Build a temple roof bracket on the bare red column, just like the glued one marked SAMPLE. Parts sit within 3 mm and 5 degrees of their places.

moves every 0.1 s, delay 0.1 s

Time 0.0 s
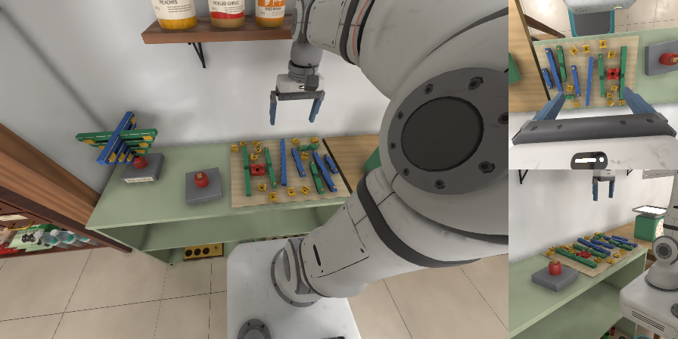C551 R532574356500600499401500490110e537508265

hold
B496500500
B485500500
B472500500
B464500500
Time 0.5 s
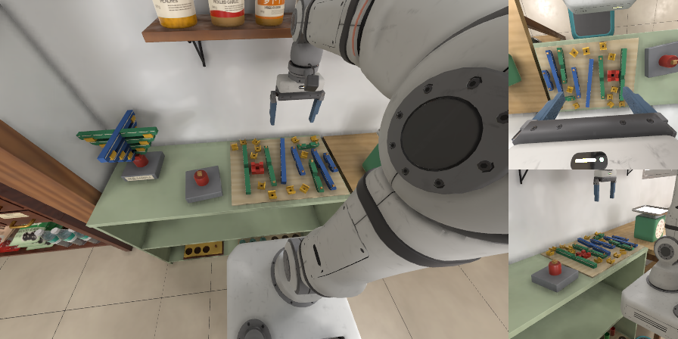C551 R532574356500600499401500490110e536508266

B462500500
B466500500
B476500500
hold
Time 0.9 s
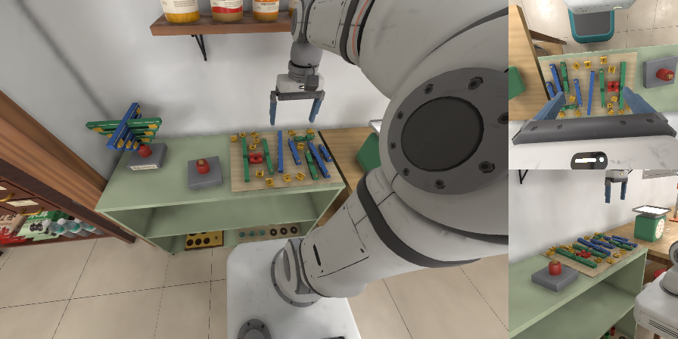C551 R532574356500600499401500490110e536508266

hold
hold
hold
hold
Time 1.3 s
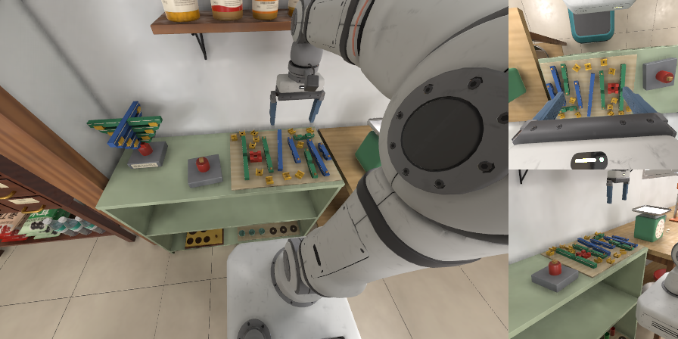C551 R532574356500600499401500490110e536508265

hold
R499496501500498500460
R497492502500495500460
R494494506500490500460
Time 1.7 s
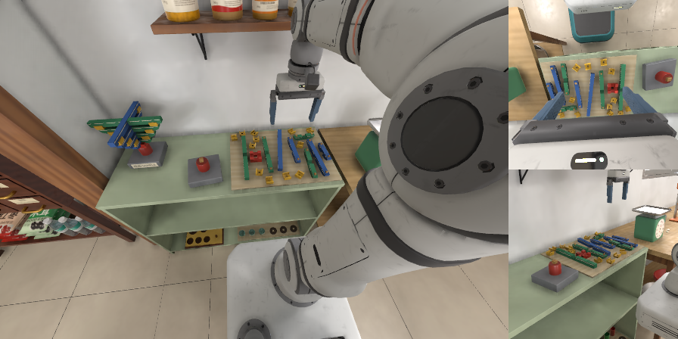C551 R532573357500600499401500488110e536508265

R492499508500486500460
R491505510500482500468
R490508511500480500500
R490511511500480500500
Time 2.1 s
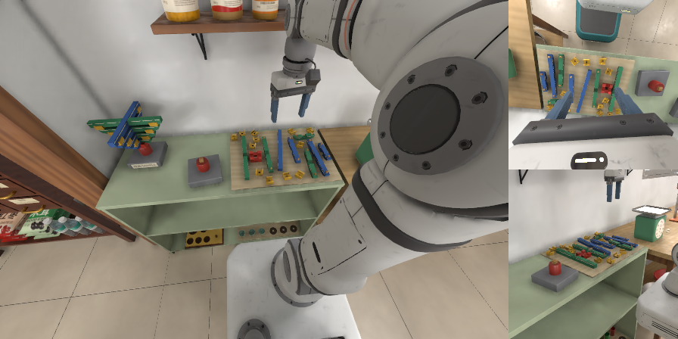C551 R529573360500600499406500467076e536508268

R489512511500480500500
R489514511501480500500
R489515511501480500500
R489517511500481500500
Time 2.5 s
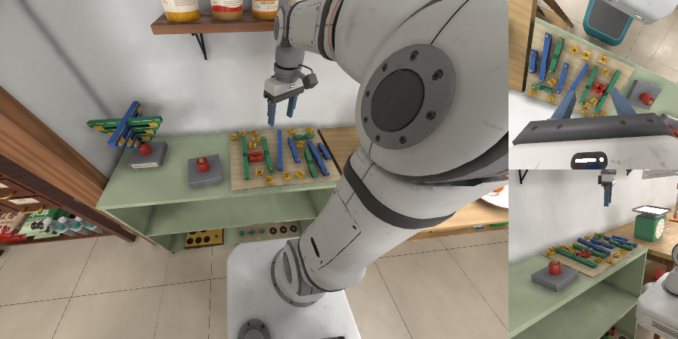C551 R525578365500600500419500441067e536509273

R489518511500481500500
R489519512500480500500
R489520512500480500500
R488522512500480500500
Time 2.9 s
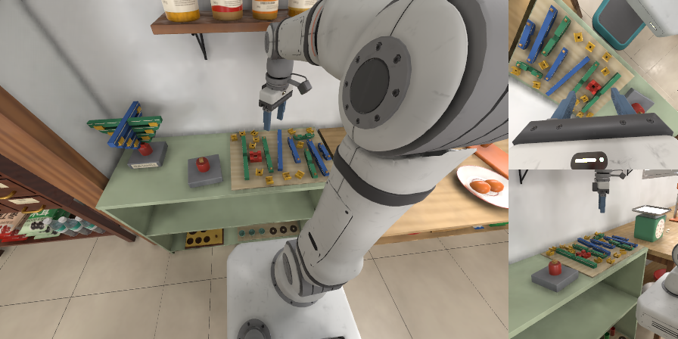C551 R520586370501600499439500421067e534509279

R488523512501480500500
R489524512501480500500
R489526512500480500500
R488530512500480501500
